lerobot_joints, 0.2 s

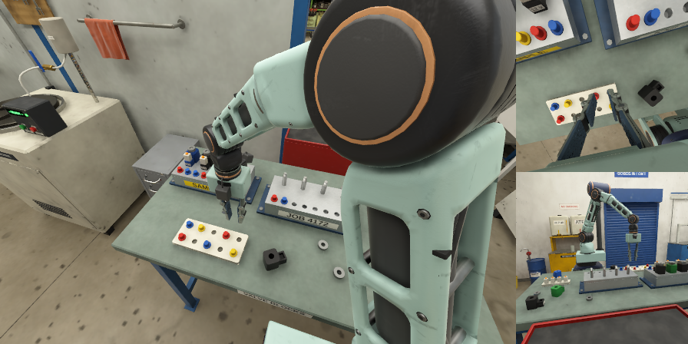R joints -43 21 7 110 -4 49 51, 328 331 113, 0 -1 -100, 0 -100 1, 28. Torso joints 399. Base. Head 17 44. Camera -1 159 640, 69 21 -69, 29 -96 0
{"j1.pos": -42.6, "j2.pos": 21.0, "j3.pos": 6.7, "j4.pos": 110.4, "j5.pos": -3.6, "j6.pos": 48.9, "j7.pos": 51.3, "grip.pos": 20, "t1.pos": 399.0, "forward.pos": 0.0, "left.pos": 0.0, "turn_left.pos": 0.0, "pan.pos": 16.7, "tilt.pos": 43.7}

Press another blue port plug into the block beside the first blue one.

{"j1.pos": -47.9, "j2.pos": 22.7, "j3.pos": 7.8, "j4.pos": 109.8, "j5.pos": -4.1, "j6.pos": 47.9, "j7.pos": 57.8, "grip.pos": 20, "t1.pos": 399.0, "forward.pos": -0.1, "left.pos": 0.0, "turn_left.pos": 0.0, "pan.pos": 16.7, "tilt.pos": 43.7}
